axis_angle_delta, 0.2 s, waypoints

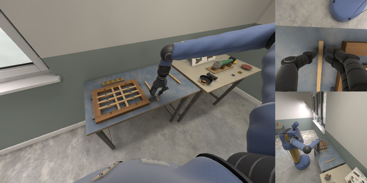R 625 -216 54, 0 3 -100, -29 96 3, 24, tips 0 -24 177, 15 22 178, -15 23 178. Base. Head -5 47. Camera 135 -13 644, 67 -5 -74, -8 -100 0

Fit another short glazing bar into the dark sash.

position: 0.1 -0.1 -1.6; gripper: 2.4; thumb: 0.0 0.0 0.0; index: 0.0 0.0 -0.1; middle: 0.0 0.0 0.0
base: 0.0 0.0 0.0
